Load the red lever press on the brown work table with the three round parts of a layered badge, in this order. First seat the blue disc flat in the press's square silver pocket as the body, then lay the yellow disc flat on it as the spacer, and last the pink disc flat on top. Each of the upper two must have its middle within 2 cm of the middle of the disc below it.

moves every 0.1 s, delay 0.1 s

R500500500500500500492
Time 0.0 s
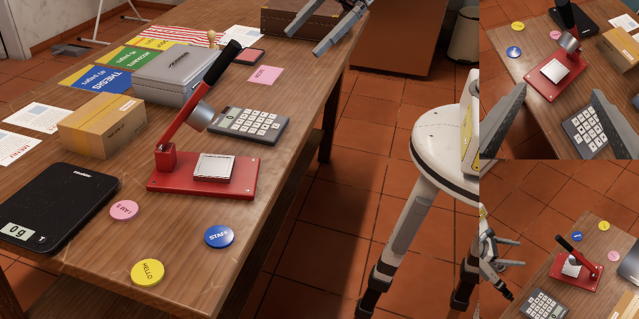C536 R532578449431565469451489586080e615468437

R497503497
R491508492
R484516484499501499500
R477522477
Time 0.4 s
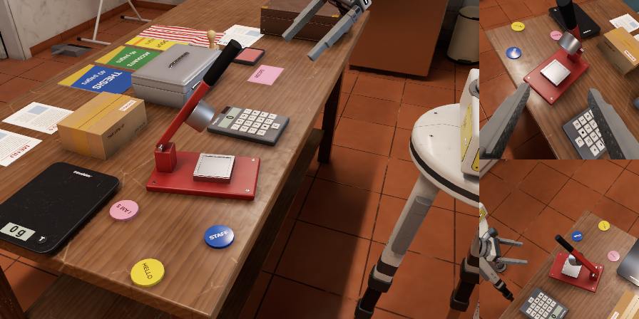C536 R530580446431565468451489586072e613468437

R473528470499502499500
R471532466499503498500
R471534463499504498500
R473534462498506498500
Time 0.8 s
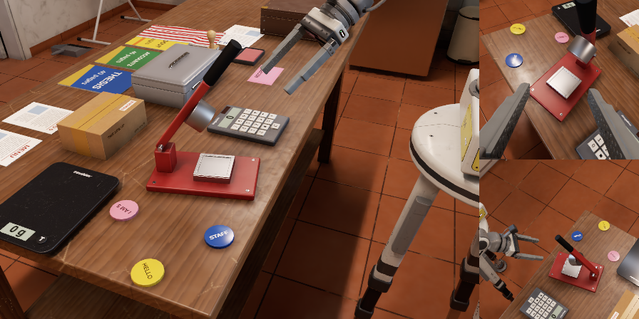C536 R518593433432566469453492588072e599472441

R476534460498508498500
R479533459499509497500
R483528464499509498500
R488521473499507499500
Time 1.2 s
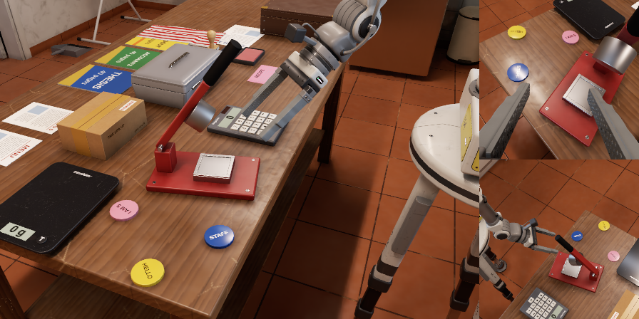C536 R509607417431568475463496593072e580481435

R492516481499506499500e483512466
R494514483500506499500e489511449
R493514481500506499500e494514434
R492514481499506499500e499520424
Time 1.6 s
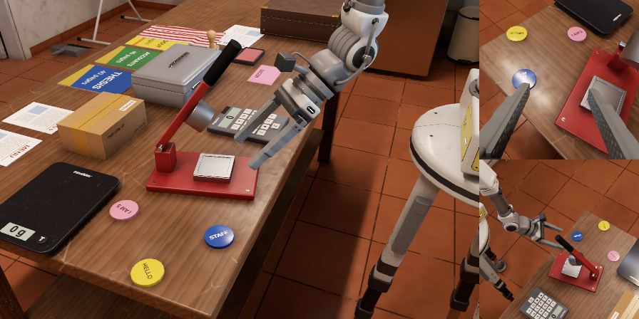C536 R505614408430569481471498596072e572486419

R491515480499506499500e505526420
R490516478500506500500e510532421
R490517477500506500500e515536426
R488520474500507499500e519544428
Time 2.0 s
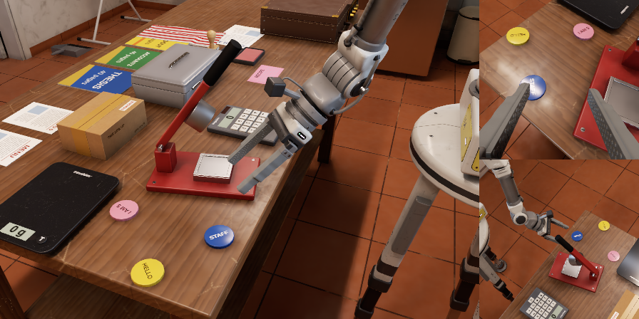C536 R501620400430570486480499598072e573497388

R485525470499508499500e522552432
R485525475500506500500e517548450
R488520485500504500500e508535472
R492512494e502519487
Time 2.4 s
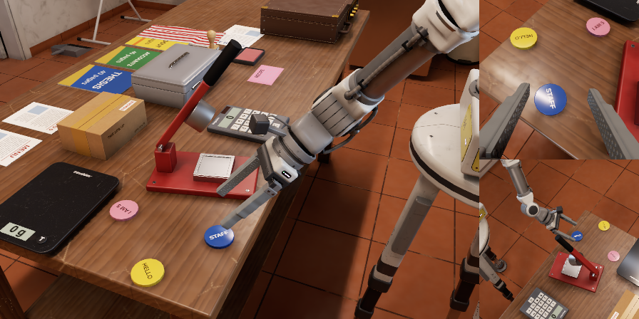C536 R495630389430571492488500599072e580516362

Re500508495
hold
hold
R499507498e500510495
